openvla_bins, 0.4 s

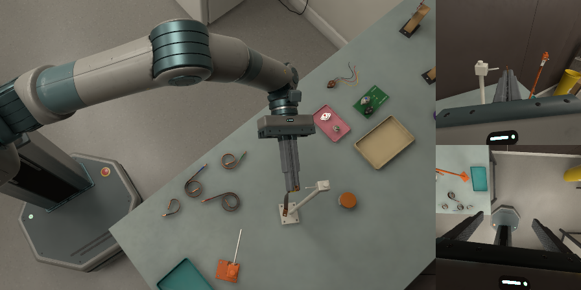R -376 344 604, 0 31 95, -84 52 -18, 128. L 174 95 888, 9 99 -14, -96 4 -29, 2. Camera 1303, 0 -32 -95

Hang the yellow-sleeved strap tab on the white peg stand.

128 128 128 128 128 128 255 132 128 128 128 128 128 0
